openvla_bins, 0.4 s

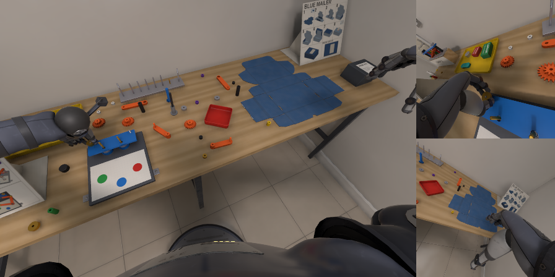R 429 -115 401, 0 56 83, -14 -82 56, 96, tips 15 -12 123, 21 106 124, 4 106 125, -13 107 122, -28 104 102. L -441 14 637, 0 56 83, 90 36 -24, 15, tips 22 -36 123, 23 -66 125, 5 -67 124, -10 -43 56, -22 -41 51. Base. Camera 1396, 0 -56 -83

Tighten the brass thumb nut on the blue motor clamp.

128 128 128 128 128 128 255 128 128 128 128 128 128 128 128 128 128 128 128 128 128 128 128 128 128 128 161 174 1 126 128 128 128 128 128 128 128 128 128 128 128 128 128 128 128 128 128
